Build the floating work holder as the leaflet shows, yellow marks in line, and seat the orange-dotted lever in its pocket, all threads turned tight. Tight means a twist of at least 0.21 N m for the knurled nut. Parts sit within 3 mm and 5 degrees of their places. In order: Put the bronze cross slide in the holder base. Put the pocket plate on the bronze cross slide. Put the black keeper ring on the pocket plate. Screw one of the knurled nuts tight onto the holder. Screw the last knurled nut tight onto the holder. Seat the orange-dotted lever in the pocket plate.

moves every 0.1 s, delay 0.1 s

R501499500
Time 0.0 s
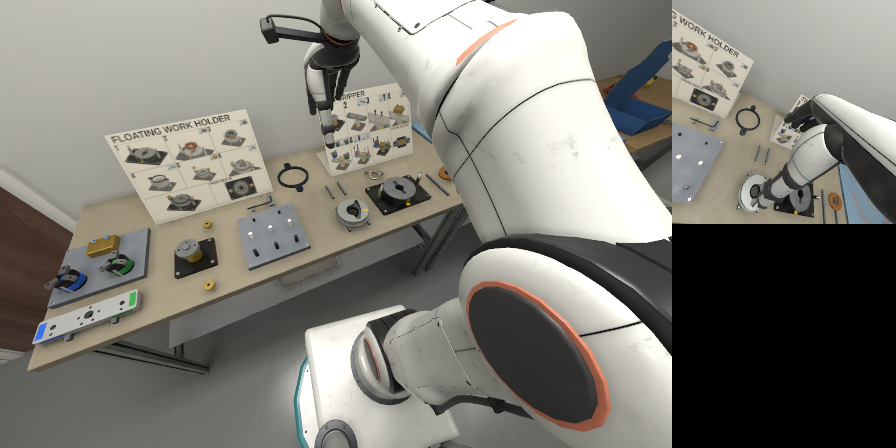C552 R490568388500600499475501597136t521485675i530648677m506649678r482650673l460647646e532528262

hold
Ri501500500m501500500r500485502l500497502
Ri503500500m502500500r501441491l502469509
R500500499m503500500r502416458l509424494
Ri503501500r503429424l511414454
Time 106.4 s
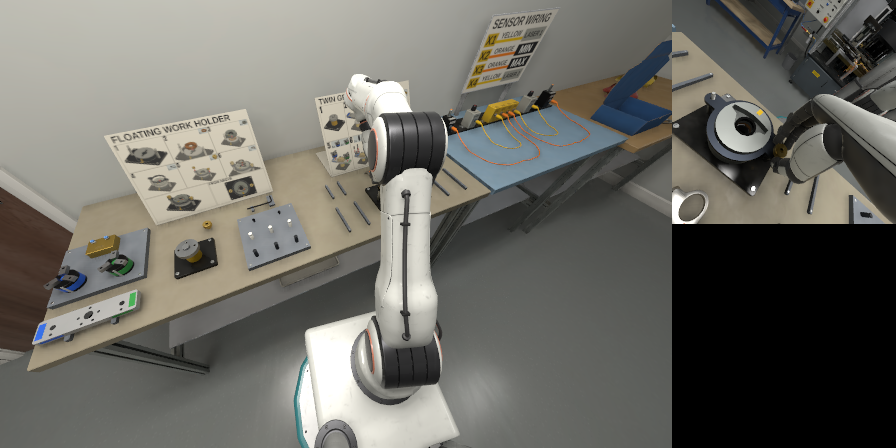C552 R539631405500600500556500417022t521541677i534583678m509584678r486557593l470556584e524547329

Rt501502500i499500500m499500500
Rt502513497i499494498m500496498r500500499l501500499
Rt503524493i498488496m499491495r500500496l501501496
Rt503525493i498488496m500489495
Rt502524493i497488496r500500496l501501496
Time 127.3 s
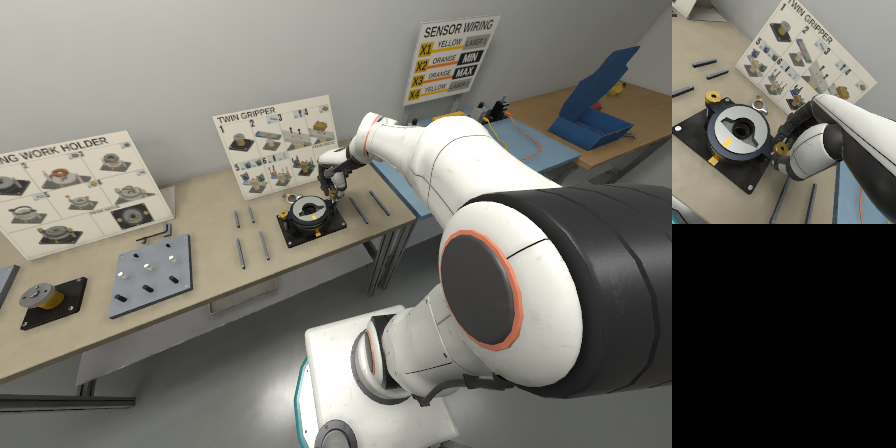C552 R496628388499600500443500582019t521545677i534585678m509584678r486561580l469559572e529528267

R501505499
R500506499
R500506499
R501505500
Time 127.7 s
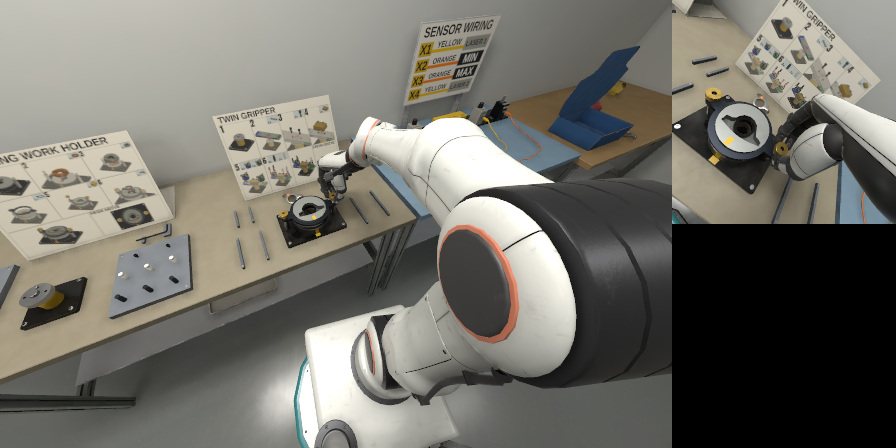C552 R496630387500600500444500583019t521545677i534585679m509584678r486561580l469559572e529528268

R501505500
R501504499
R501499500
R501499500
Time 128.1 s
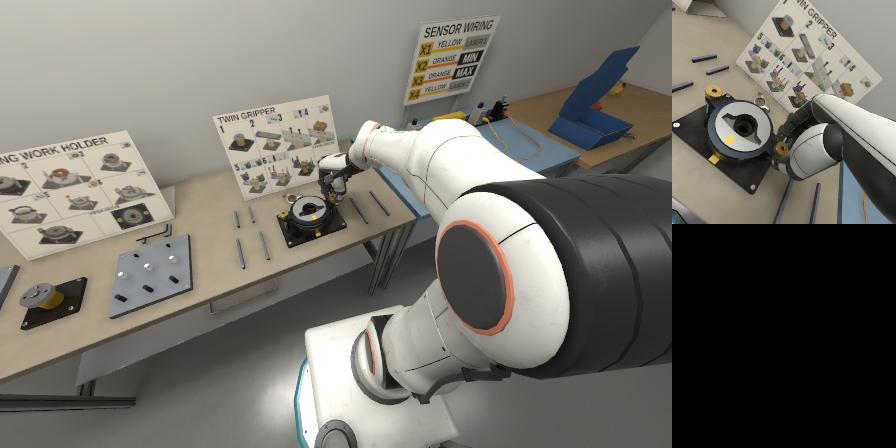C552 R496631388500600500444500583018t521545677i534586679m509584678r486561580l469559572e529528269

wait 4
R501500499t502513497
R501500499500503500500t501506498i499495498m500498499
R501499499500506500500t500499500i500501500m500500499
R501499499500508500500m500501500
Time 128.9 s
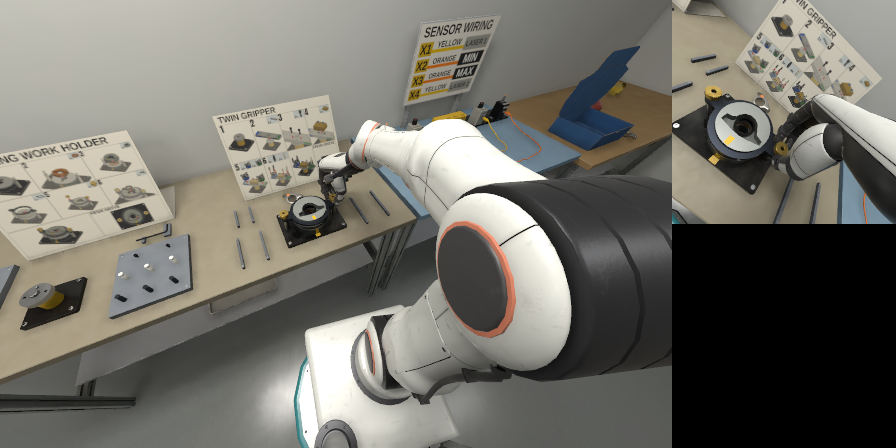C552 R496631388500600500445500583019t521545677i534586679m509585678r486561580l469559572e529528269

R500499499500508500500t500498500i500501500m500501500
R500499499500507500500t500498500i500502500m500502500
R498498499500507500500t500496500i500503500m500503500
R486496495t501498500i499505500m500505500r500498505l500499502
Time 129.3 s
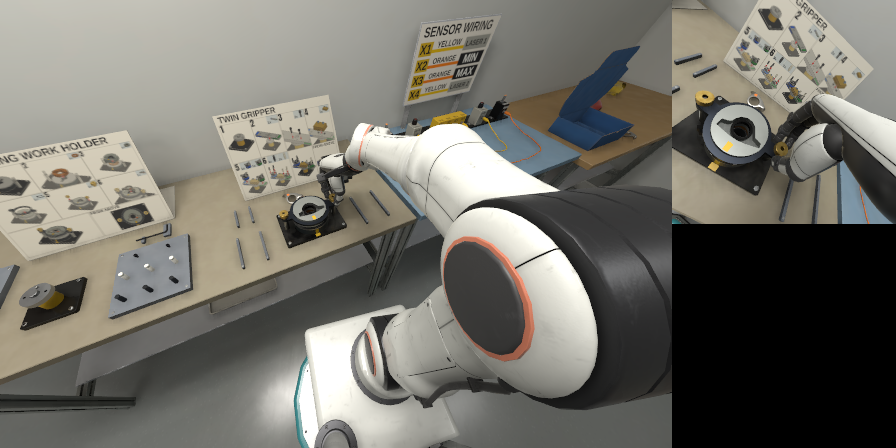C552 R496631387499600500454500589023t521543677i534588679m509586678r486561580l469559572e529528266

R477495490i499503500l501497507
R492497486t501501500r500496506l500498505
R514499487t500501500i500499500r500498507l501497505
R528500496m500499500r500499506l501498504
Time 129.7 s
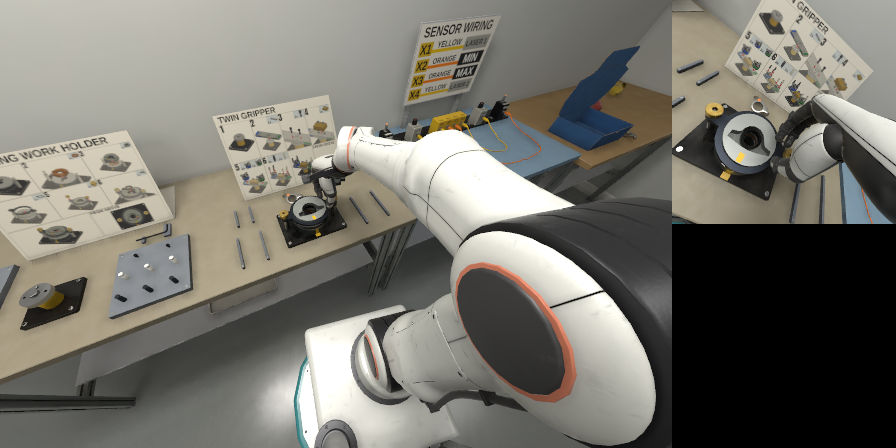C552 R491630384500600500458500591030t522541677i533592679m509592678r486558585l469557578e531528263

R530502508m499492498r500500506l501498504
R523503517499501499500m499485496r500500503l501500503
R513503523i498491498m499488496r500500503
R497502522i498490497m500498499l500501502
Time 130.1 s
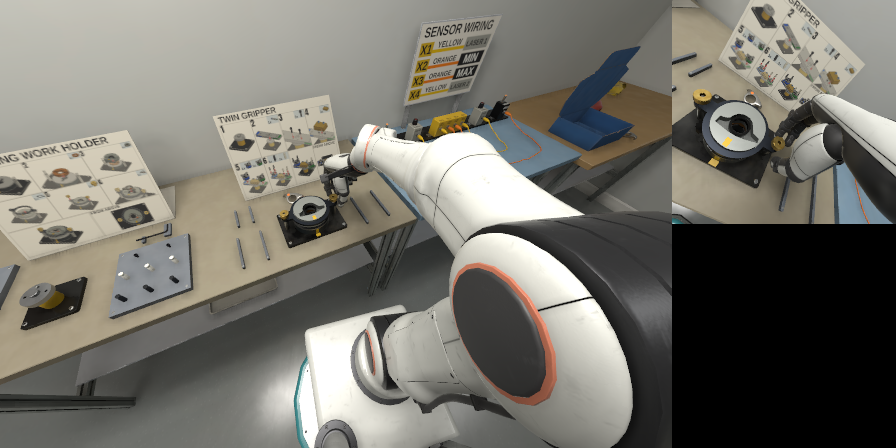C552 R500630387499600500458499591032t521541677i535599680m509592678r486557592l470554582e530528264

R482500517m500502501
R474498504501500500500i500501500
R471498491
R477498479t510509499
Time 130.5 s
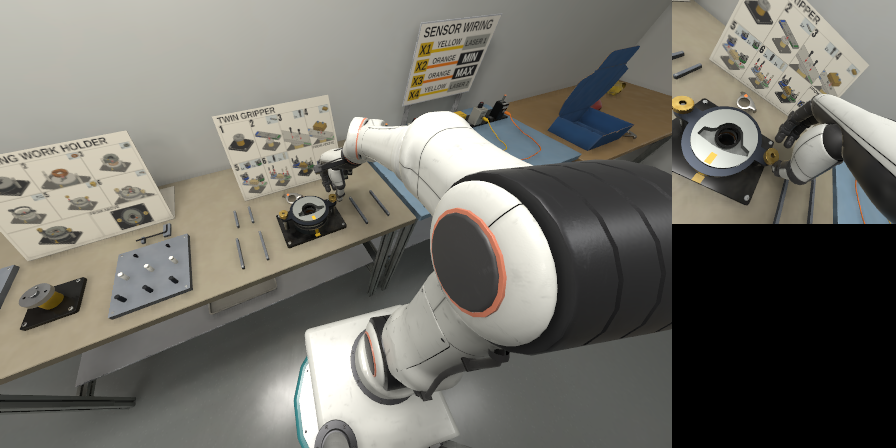C552 R495630393501600499458501591035t512534677i533589677m509590678r486557594l469555584e528528271

R487498474t516517498
R505498478t509515497
R520500483t501502500
R528501496t498498501
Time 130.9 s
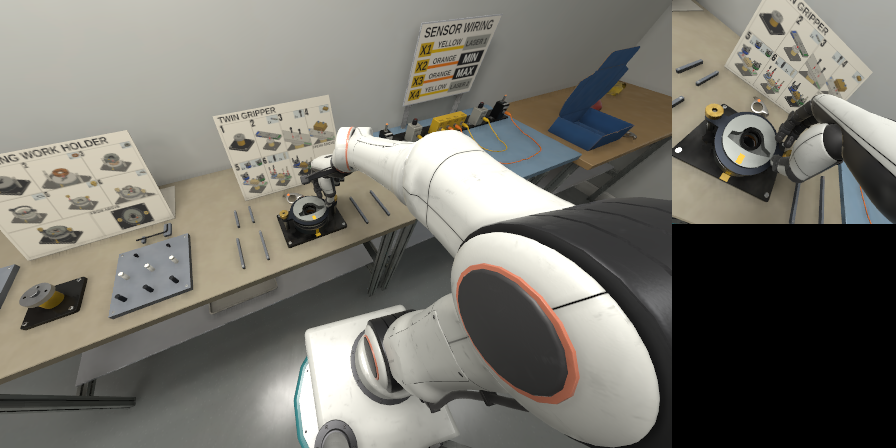C552 R491630384501600501458500591025t524545676i534591678m509591678r486557594l469555584e531528263

R531503507t497496501m499492497
R523504517t498498500m499486495
R513503523i498492498m500489496
R496501522i498490498m500498500
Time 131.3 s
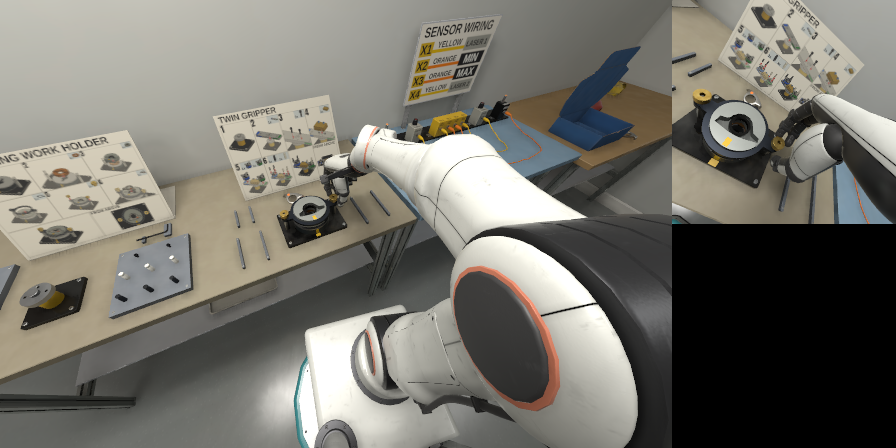C552 R500630387499600501458499591031t522542677i535599679m509591678r486557594l469555584e530528263

R482500517m500502501
R474499504i500500501
R472498491
R477498479t511509499
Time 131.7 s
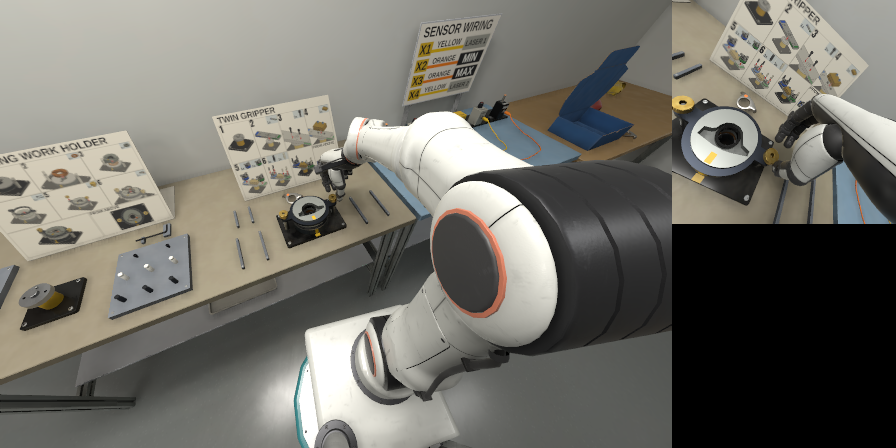C552 R495630393501600500458501591034t512534677i533590678m509590678r486557594l469555584e528528271

R486498474t517516499
R505499477t510515498i500500499
R520500483t501502500
R528501496t497498501
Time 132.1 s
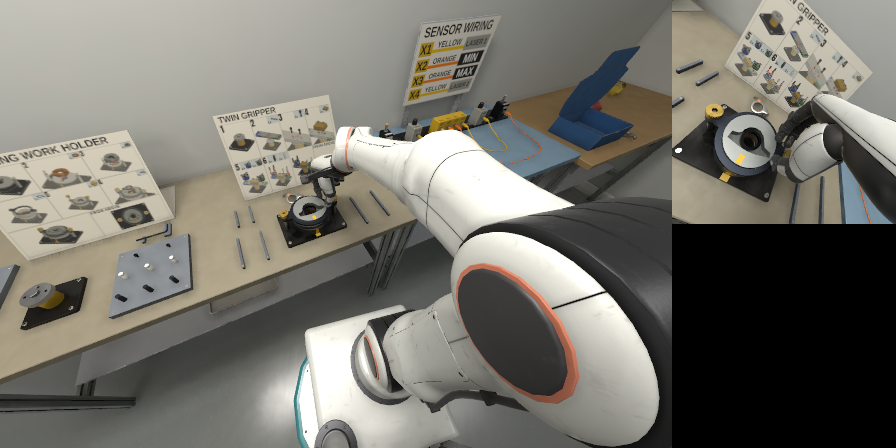C552 R491630384501600501458500591025t525544676i534591678m509591678r486557594l469555584e531528263

R531502508m499492498
R523503517m499486496
R513503523t499499500i498492499m499489497
R496502522i498490499m500498500
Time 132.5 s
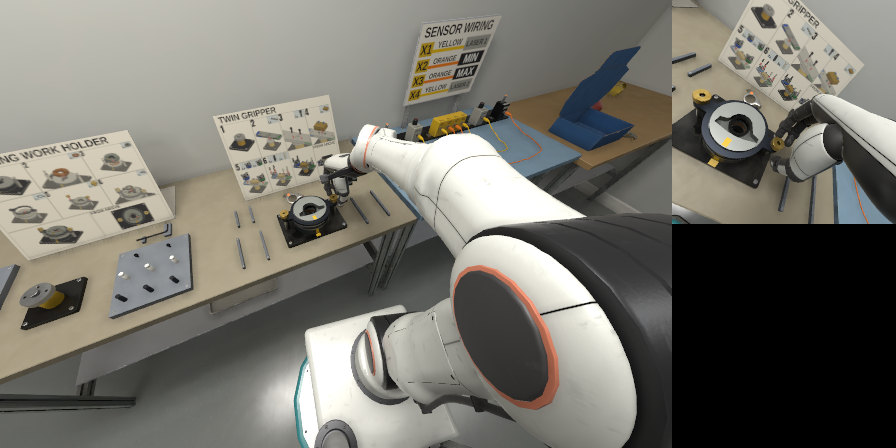C552 R500630387499600501458499591031t522542677i535598679m509591678r486557594l469555584e530528263

R482500517i499497500m500502501
R474499504i499500500
R472498491i500502500
R477498479t511510499
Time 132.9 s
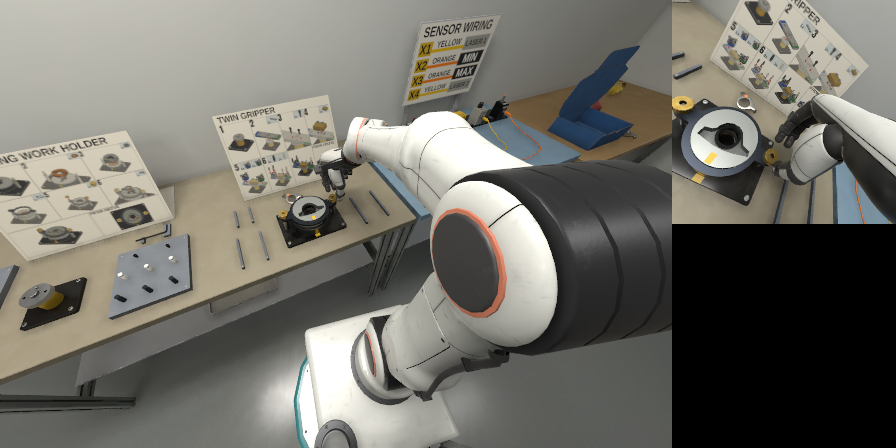C552 R495630393501600500458501591035t512534677i533590678m509591678r486557594l469555584e528528271

R487498474t517517499
R505499477t510516498
R520500483t501502500
R528501496t497497500
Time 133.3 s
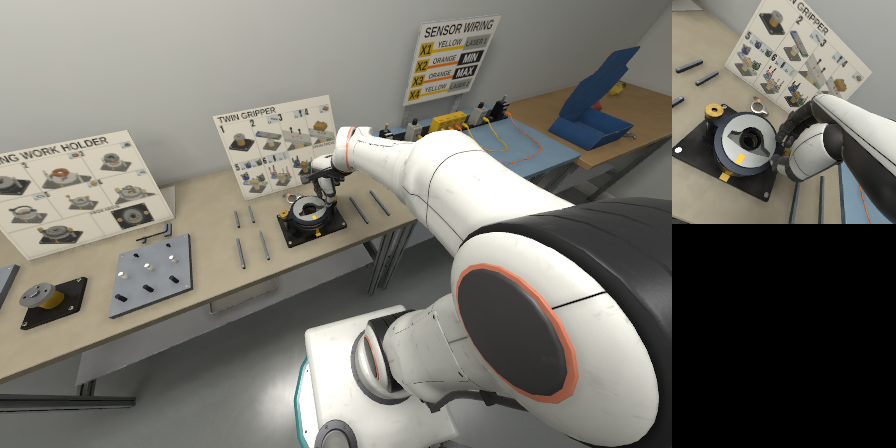C552 R491630384500600501458500591025t525545676i533591678m509591678r486557594l469555584e531528263

R531502506m499492498
R521503505m499486496
R511503500t499499500i498491498m500488496
Ri497486497m500496498
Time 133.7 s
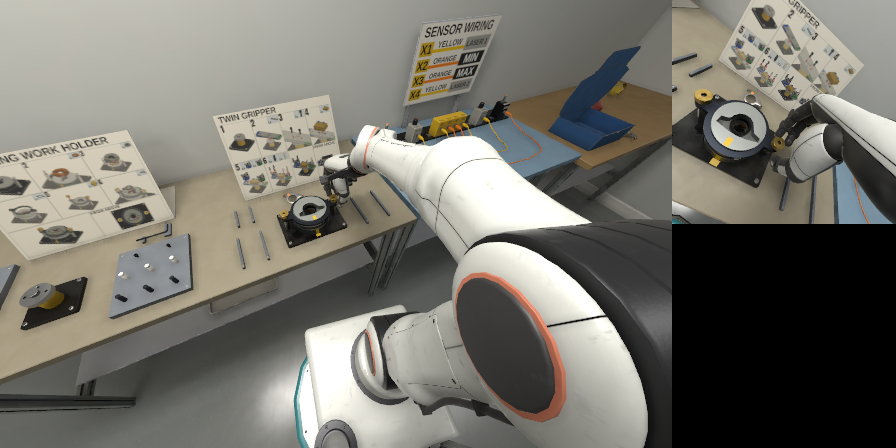C552 R499630385499600501458499591034t522542676i536602680m509592678r486557594l469555584e530528261

Ri497483497m500501501
Ri497480496m500503501
Ri496478495m500503501
R504502499i496476495
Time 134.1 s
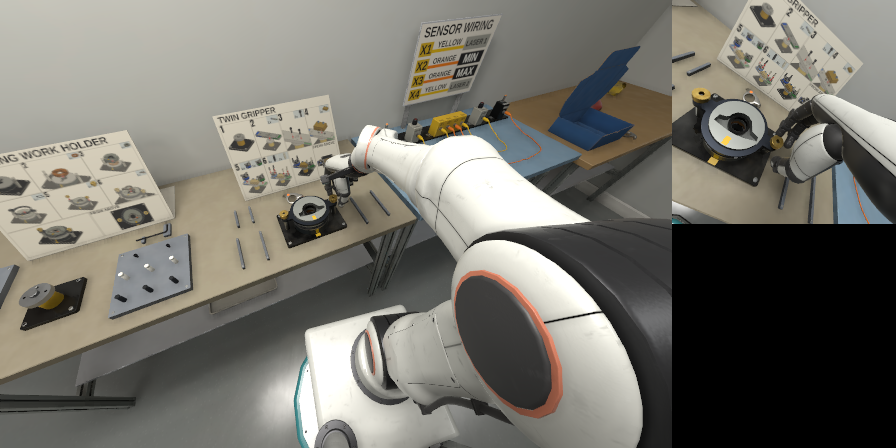C552 R500630385499600501459499591033t522542676i536603680m509589677r486557594l469555584e530528261

R506502509i496474494
R505503519i496473493
R495502520i496477493
R482500515
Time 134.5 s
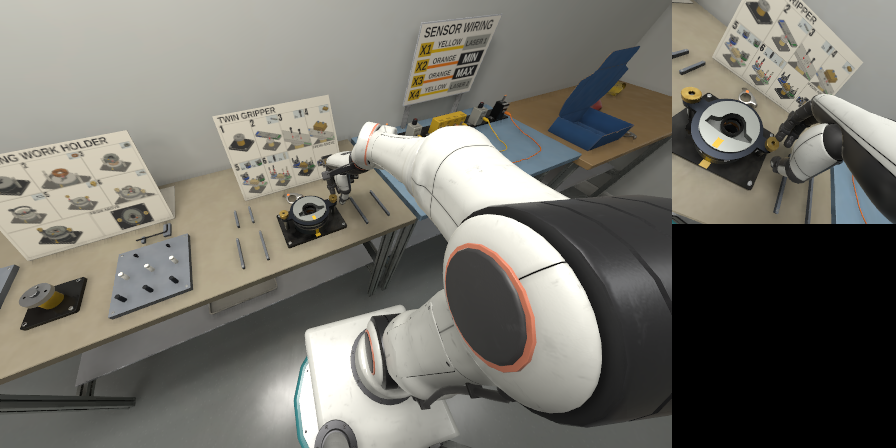C552 R501630390500600500459500591025t522542676i533586677m509591678r486557594l469555584e529528267

R474498503i500498499
R472498491i502512504
R477498479t510509499i503516505
R486498474t517516499i502513504
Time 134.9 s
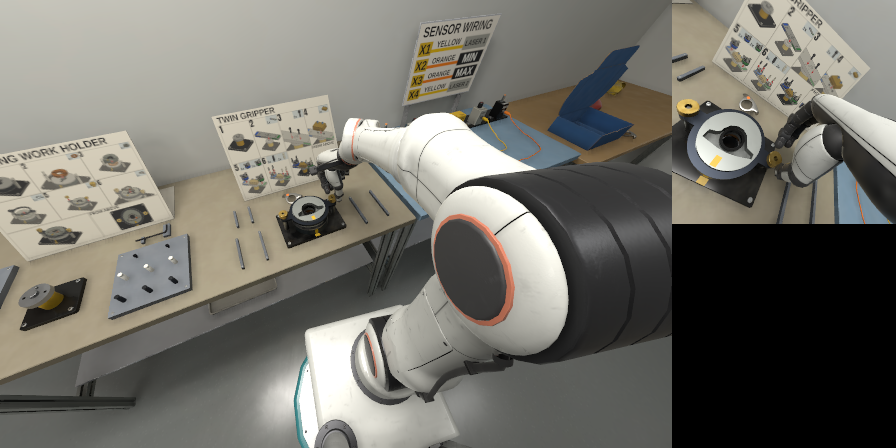C552 R492630392501600500458501591034t508529677i531577674m509591678r486557594l469555584e528528270

R505499477t510515498i501506502
R520501483t501502500
R528501496t497498500i500501500
R531502508t496496501m499492498
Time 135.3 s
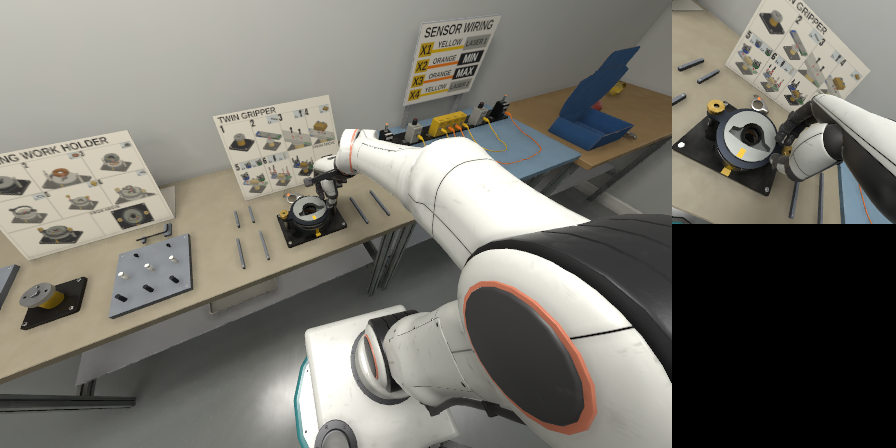C552 R493630383500600501458499591027t525546676i533590678m510599680r486557594l469555584e531529260

R523503517m499486497
R513503523i498492499m499488497
R496502522i498490498m500498499
R482500516i499497500m500502501
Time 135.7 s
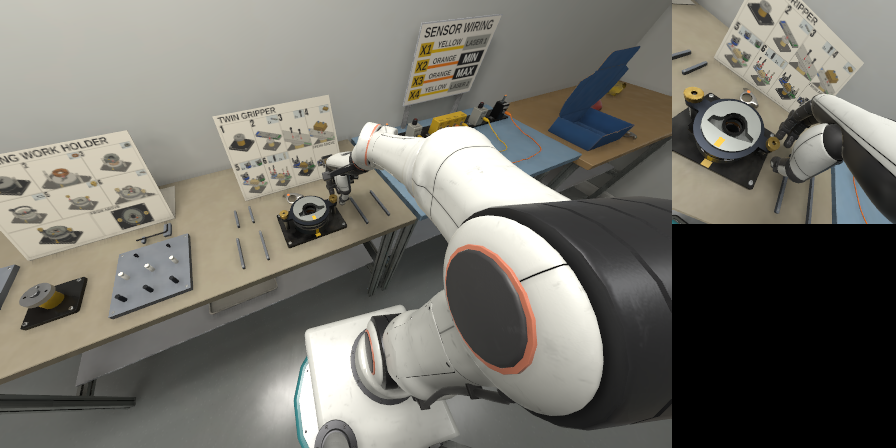C552 R501630389499600500458500591028t522542677i534593678m509589677r486557594l469555584e529528267

R474499504i500501500m500503501
R472498491
R477498480t511509499m500501500
R486498474t516516499
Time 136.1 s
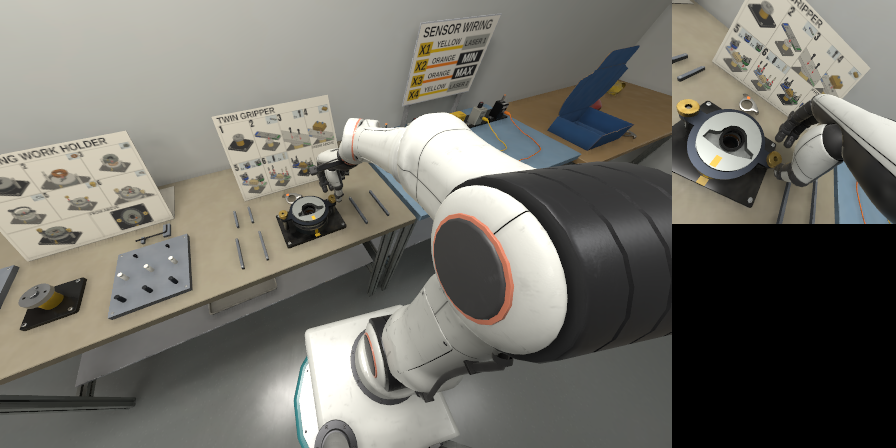C552 R492630392501600500458501591041t509529677i533591678m509591678r486557594l469555584e528528270

R505499478t510515497
R520500483t501503500
R528501496t497498500
R530502508t496496501m499492498
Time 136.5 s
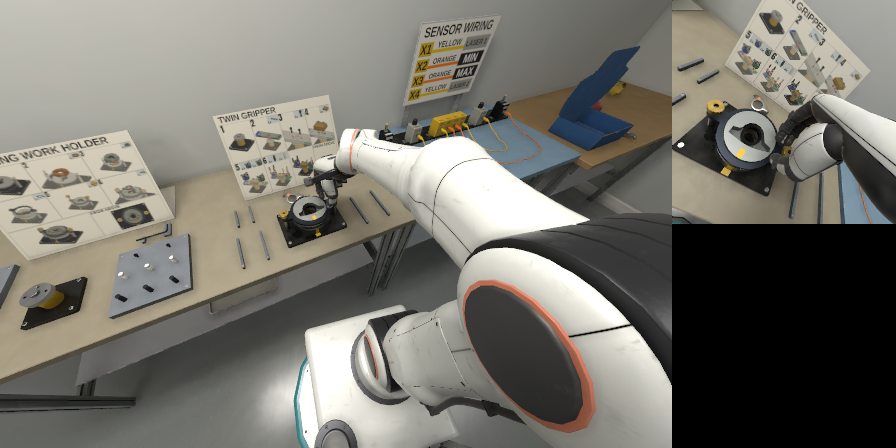C552 R493630383500600501458499591028t525546676i533591678m510599680r486557594l469555584e531529260

R524503517m499486496
R513503523i498492498m500489496
R496503522i498490498m500498499
R481500517i500496500m500502501
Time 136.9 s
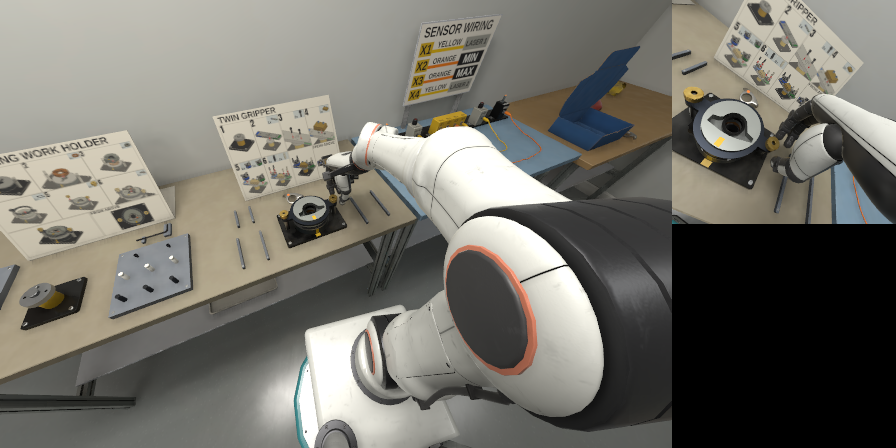C552 R501630389499600500458499591028t522542677i534593678m509589677r486557594l469555584e529528267

R474499503i500500501
R472498491
R477498480t511510499
R487498474t516517499i500501500
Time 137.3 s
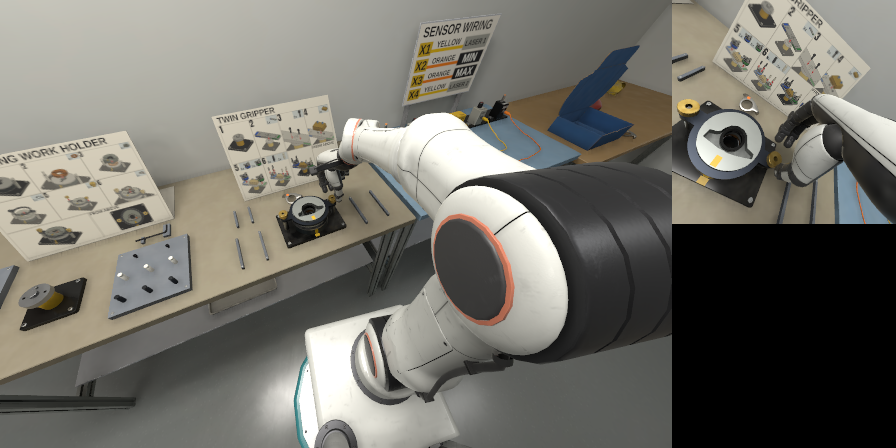C552 R492630392501600500458501591040t508529677i533590678m509591678r486557594l469555584e528528270

R505499477t510516498
R520500483t501502500
R528500496t498497500
R531502507t496496501
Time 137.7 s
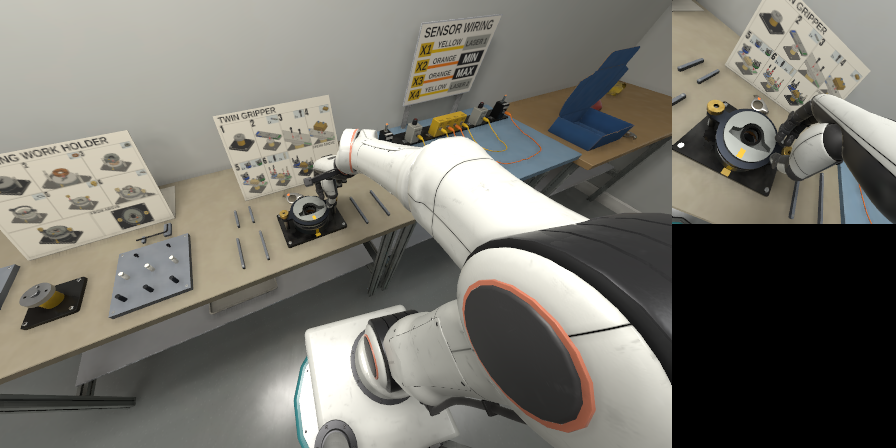C552 R493630383500600501458499591027t525546676i534591678m510598680r486557594l469555584e531529261

R523504517m499486496
R513504523t499499500i498493498m499489496
R496503522i498491498m500498500
R482500517m500502501
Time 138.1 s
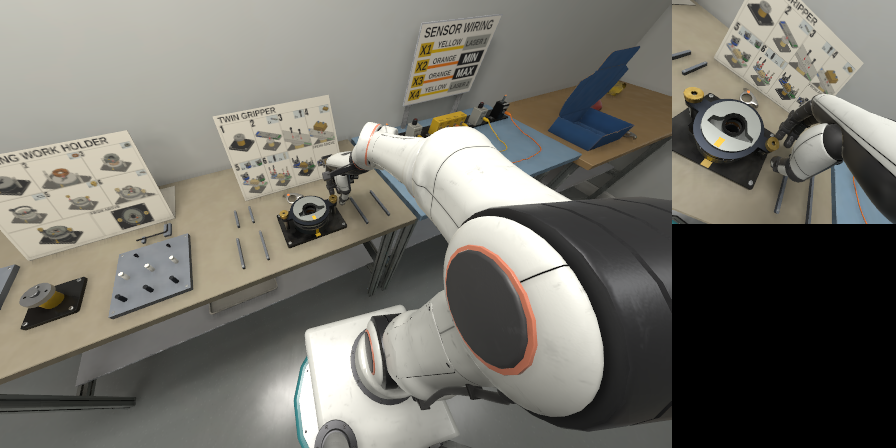C552 R501630389499600500458499591028t522542677i534593678m509589677r486557594l469555584e529528266

R473499504i500499500
R472498491i500501500
R477498479t510509499
R487499474t517516499
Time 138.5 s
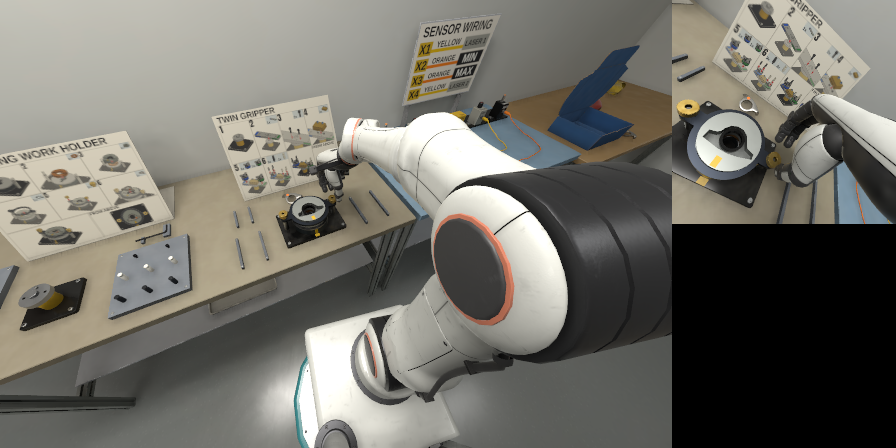C552 R492630392501600500458501591040t508529677i533590678m509591678r486557594l469555584e528528270

R504500477t511516498
R520500483t501503500
R528500496t497498501
R530502506t496496501
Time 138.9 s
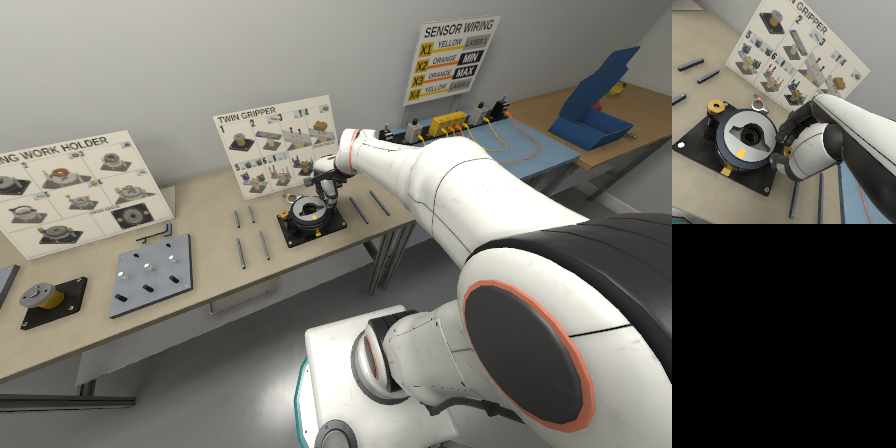C552 R493630383500600501458499591027t526546676i533591678m510598680r486557594l469555584e531529260

R523504506m498486496
Rm499487496
Rm500497499
Ri498495500m500501501
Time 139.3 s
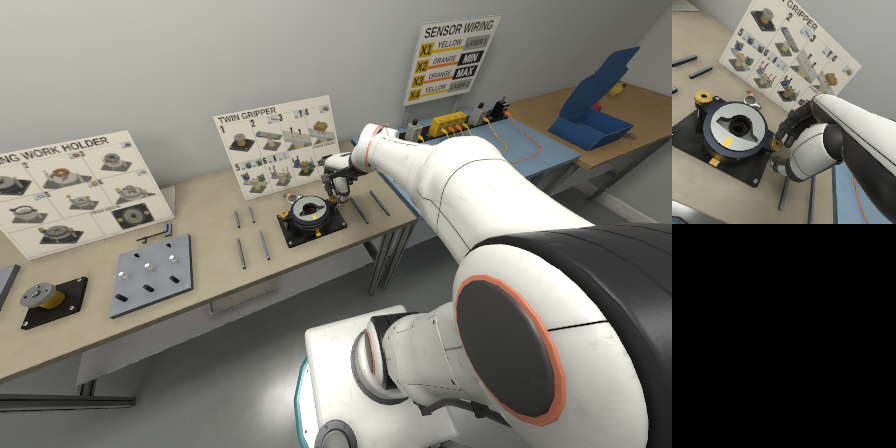C552 R499628385498600502458498591028t522542677i535595678m509589677r486557594l469555584e530528261

R506508501i498494500m500503501
R507508511i497493500
R507508522i497493499
R497509524
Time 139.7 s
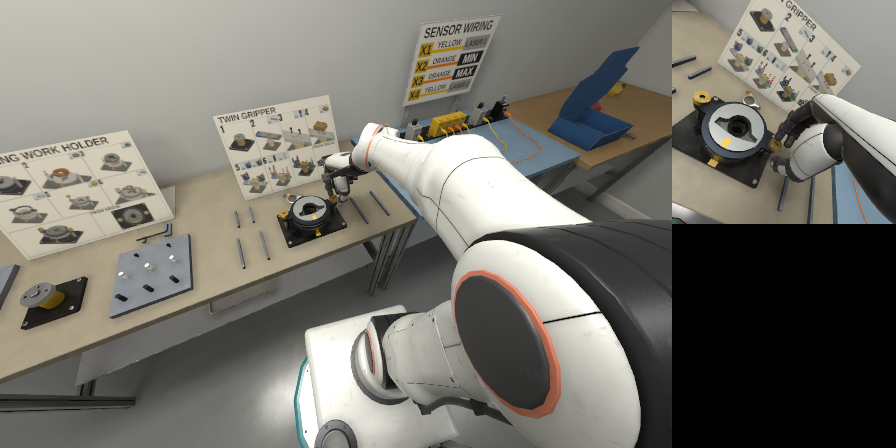C552 R500628387498600502458497591027t522542677i534590678m509591678r486557594l469555584e530528263

R483506517i499501500
R474499503i501503500
R472497491i501504500
R477498480t511508499
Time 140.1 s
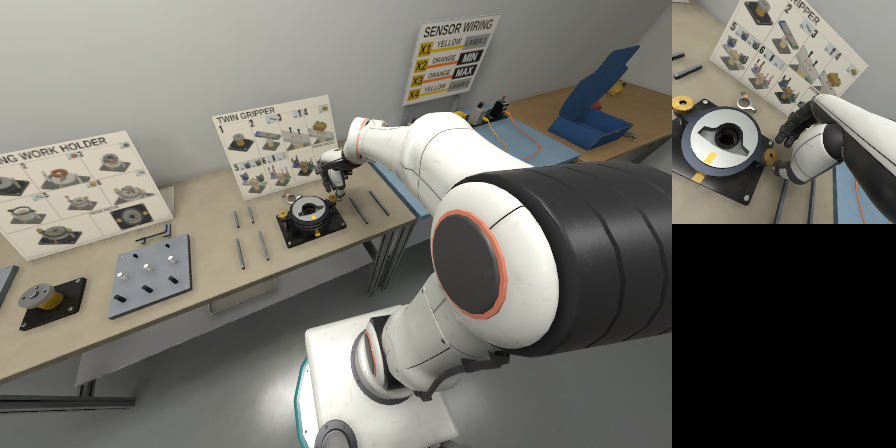C552 R495630393500600500458500591033t512535677i532588678m509591678r486557594l469555584e528528271

R486499473t518511500
R501501474t521516499
R519501483t505504499
R528501497t500499500
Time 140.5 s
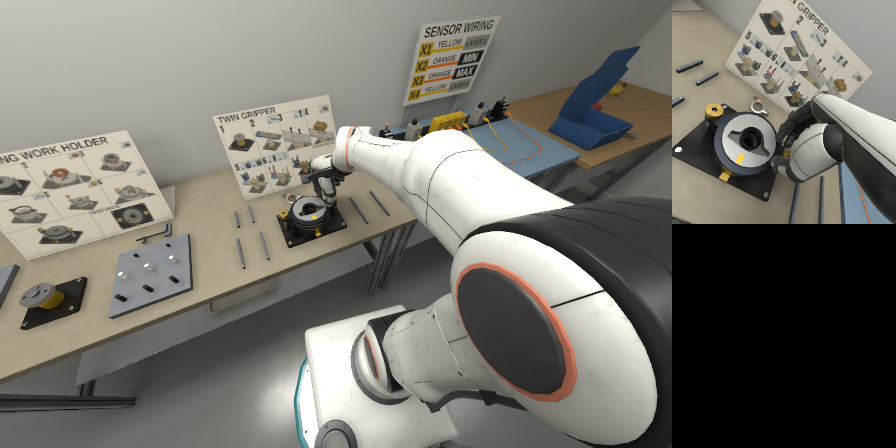C552 R491630384501600501458500591026t522544676i533591678m509591678r486557594l469555584e531528263

R531503508t497496501m499493498
R523504517m499486496
R515505524m500488496
R497506523t499500500i499496500m500498500
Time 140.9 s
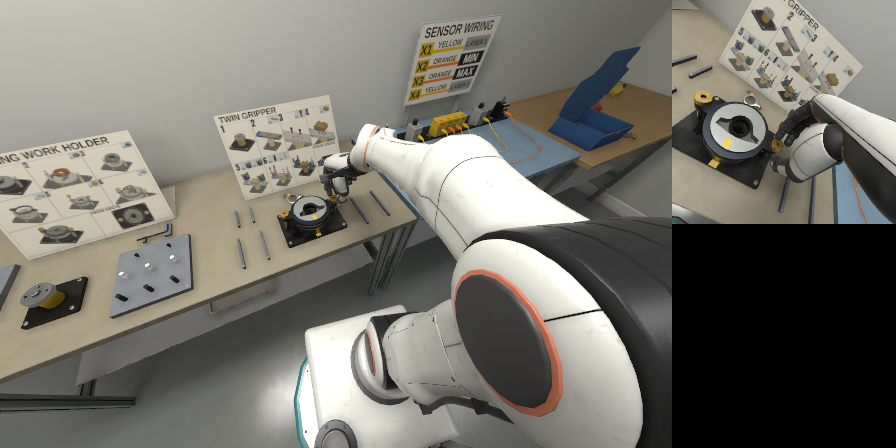C552 R499629386499600502458498591031t522542677i535595678m509594679r486557594l469555584e530528263

R482501517m500502501
R474498503
R472498491
R477498480t511509499
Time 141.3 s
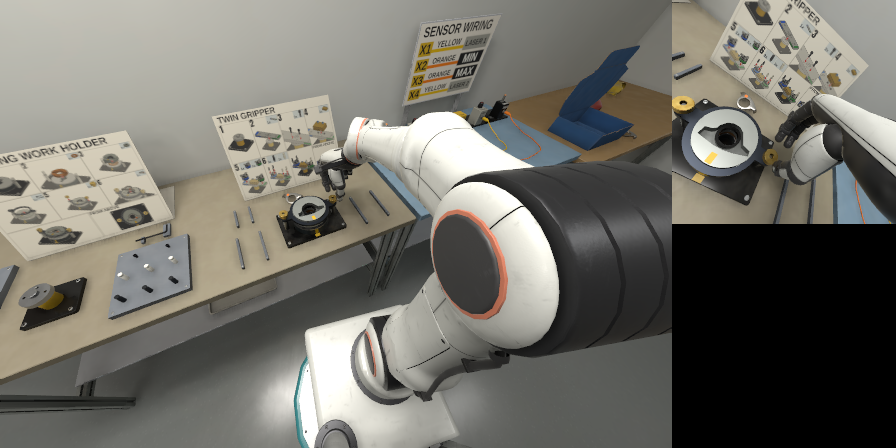C552 R495630393501600500458501591034t512535677i534591678m509590678r486557594l469555584e528528271

R486499474t518512500i500501500
R502501486500497501500t521516499
R518501503500492500500t505504500
R517503507499490501500t500498500
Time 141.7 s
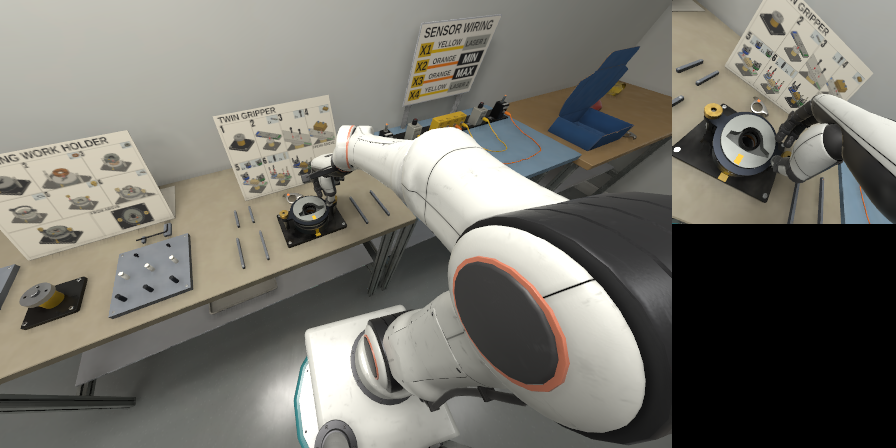C552 R491630386501600501456500590025t522544676i534591678m509591678r486557594l469555584e530528265

R508505504499491501500t497496501
R503504502500494500500t495498500
R501503501500496500500
Rt497500500
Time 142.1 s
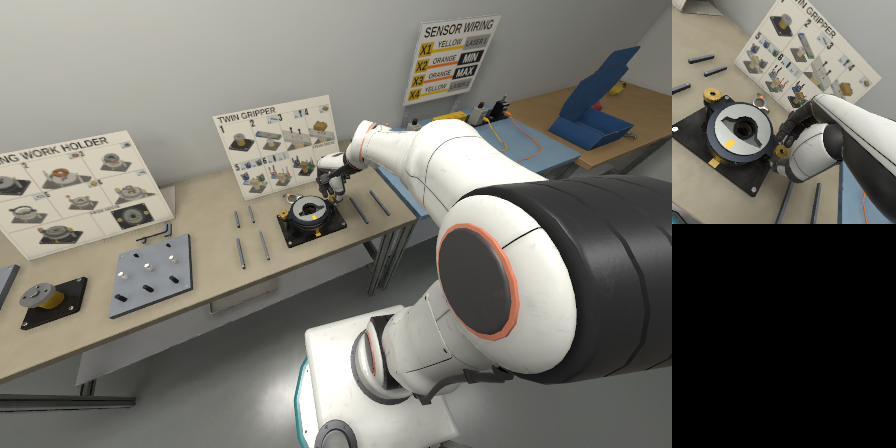C552 R495631388500600500445500584029t522541677i534591678m509591678r486557594l469555584e529528269

Rt498501500
hold
hold
Rt501502500i500495500m500495500
hold
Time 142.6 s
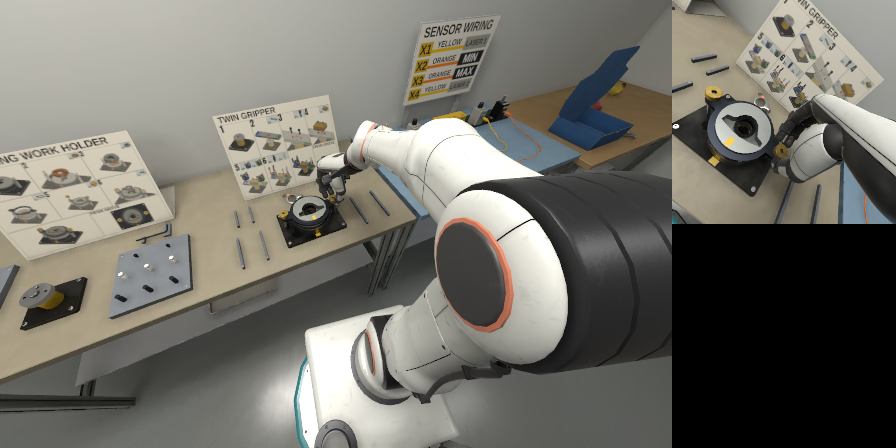C552 R495632388500600500444500583029t520541677i534591678m509591678r486557594l469555584e529528270

Ri500495500m500495500
Ri500494500m500495500
Ri500495500m500495500
Ri500494500m500495500
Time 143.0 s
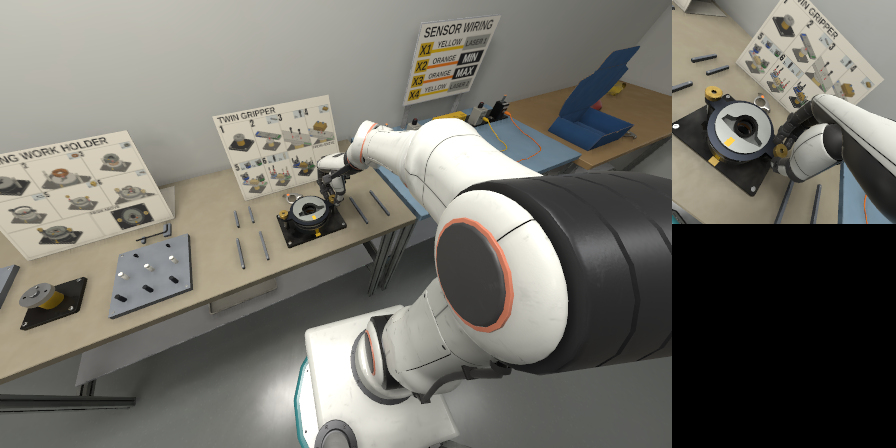C552 R495632388500600500444500583022t521541677i534584678m509584678r486557594l469555584e529528270

Rt501505499i500499499m500499499
Rt502517496i499494498m499494497r500500498l501500498
Rt503530491i498488495m499488494r500500496l501501496
Rt504538486i497483493m499484492r500500496
Rt503533488i497485494m499486493r500500496l501501496
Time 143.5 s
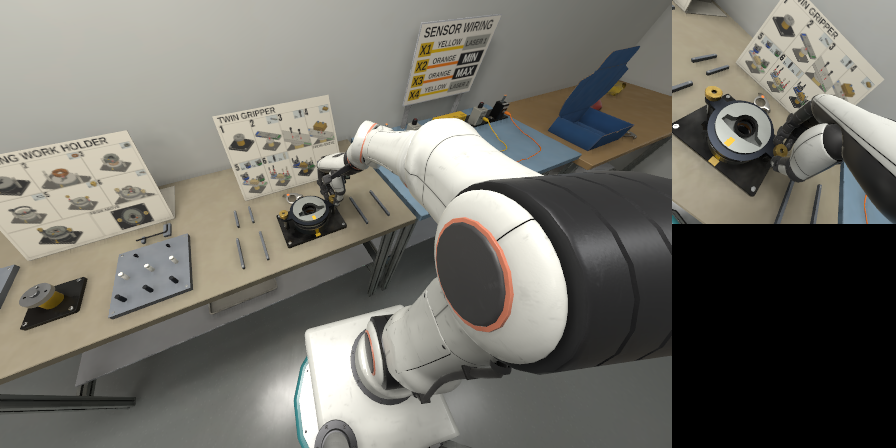C552 R495632388500600500444500583018t521543677i534582678m509583678r486557592l470556582e529528270

Rt504535487i496484494m499484492r500500496l501501497
R500499500500504500500i496485494r500500496l501501497
R500499500500511500500r500501496l500501497
R500499500500516500500r500501496l500501497
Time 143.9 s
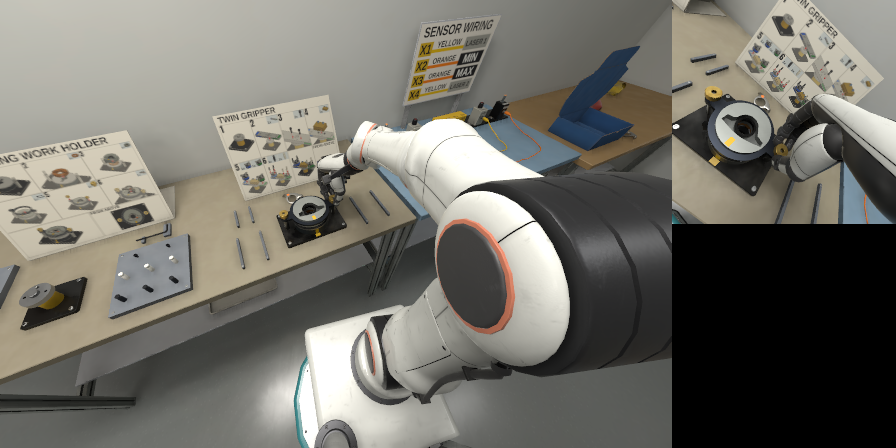C552 R495632388500600500444500583016t521544677i534581678m508582677r486557588l470557578e529528269

R499499500500518500500t505531489i497486495m500485493r500501496l500501497
R499499500500518500500t506534487i497485494m500483492r499501496l500501497
R499499500501517500500t508534488
R499499500501517500500t510535488r499502498l500501498
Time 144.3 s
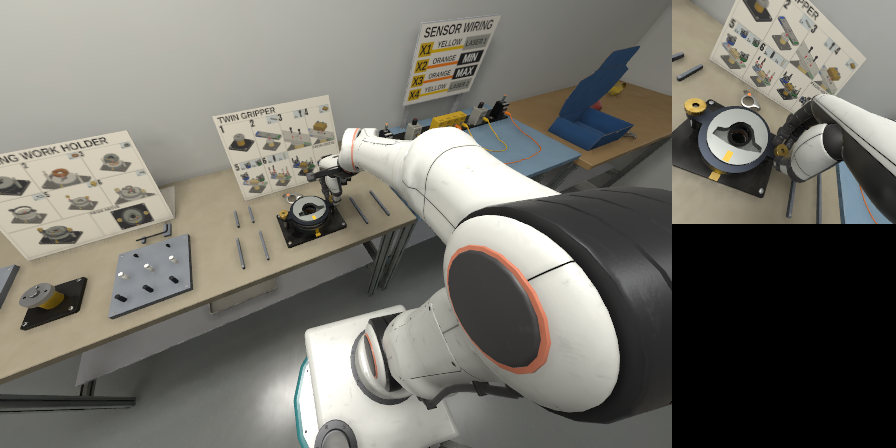C552 R495632388500600499469501595016t516544676i534580677m509584678r486558582l470558574e530528266

R498499499500518500500t512535487
R498499500499519500500
R498499500499519500500t515534487i497488495m497480490r500502499
R498499500500519500500
